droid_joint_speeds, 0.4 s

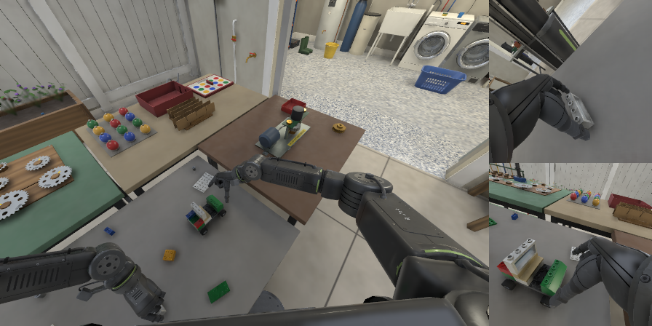R joints 58 23 -84 83 81 -36 17, 488 70 860, -34 37 -87, 74 68 0, 61, tips 12 -11 103, 13 89 104, 5 36 62, -8 34 55, -18 33 50. L joints 67 77 -125 126 93 -48 -102, 172 253 801, 0 -1 -100, 73 69 0, 54, tips 12 6 104, 12 -84 105, 6 -36 62, -9 -34 55, -18 -33 50. Torso joints 767. Base. Head -4 49. Camera 131 -4 1435, 65 -5 -75, -7 -100 0

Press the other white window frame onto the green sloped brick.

[0.00, 0.00, 0.00, 0.00, 0.00, 0.00, 0.00, 0.24, 0.000, 0.000, 0.000, 0.000, 0.000, 0.000, 0.000, 0.000, 0.000, 0.000, 0.000, 0.000, 0.000, 0.000, 0.000, 0.00, 0.00, 0.00, 0.00, 0.00, 0.00, 0.00, 0.44, 0.000, -0.014, 0.000, 0.000, 0.017, 0.000, 0.000, 0.000, 0.000, 0.000, 0.000, 0.000, 0.000, 0.000, 0.000, 0.000, 0.000, 0.000, 0.000, 0.00, 0.00]
